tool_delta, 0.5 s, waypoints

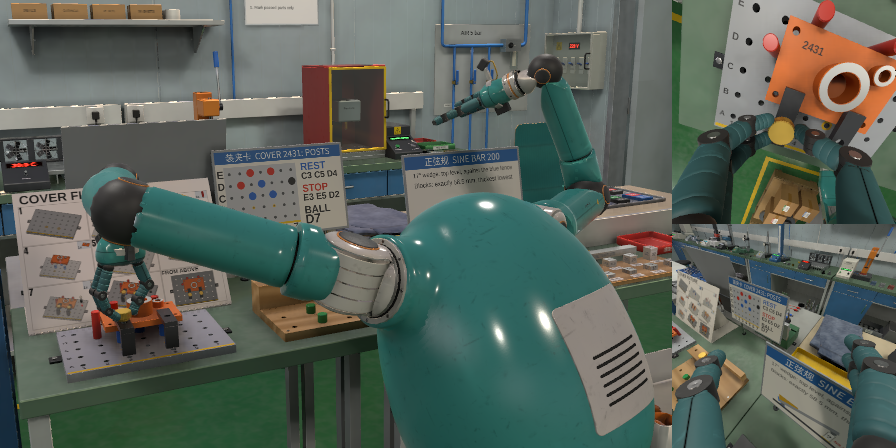R 263 144 1712, -77 42 49, 49 -11 86, 126, tips 0 -75 146, 12 74 147, -12 74 147. L -395 454 1281, -3 100 -2, 75 3 66, 21, tips 0 18 144, 12 -18 146, -12 -20 146. Base. Camera 547, 0 23 97, 100 1 0

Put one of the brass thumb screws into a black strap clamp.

R500500500 L496501500500504637485t500488495i500511497m500513496 B500500500
